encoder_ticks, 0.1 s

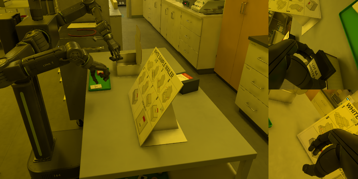R joints 108 110 -97 122 99 -60 -14, 381 -420 156, 8 3 -100, 90 42 9, 28, tips 12 19 104, 20 60 105, 5 59 105, -8 34 56, -18 33 50. L joints 113 25 -116 113 72 -38 32, 478 -25 115, 18 9 -98, -43 90 1, 49, tips 12 -9 104, 20 -70 105, 5 -70 105, -8 -35 47, -18 -35 42. Torso joints 694. Base. Camera 404 -1365 621, 12 86 -49, 99 -15 -2
3273,3300,945,3436,3177,1364,1886,28,12,19,104,20,60,105,5,59,105,-8,34,56,-18,33,50,3330,2337,730,3337,2872,1611,2407,49,12,-9,104,20,-70,105,5,-70,105,-8,-35,47,-18,-35,42,694,0,0,2048

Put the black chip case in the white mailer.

3273,3300,945,3436,3176,1363,1887,29,12,19,104,20,60,105,5,59,105,-8,34,55,-18,33,49,3302,2393,734,3250,3111,1667,2003,34,13,-31,101,19,-59,104,5,-59,103,-8,-35,47,-18,-35,42,694,0,0,2048
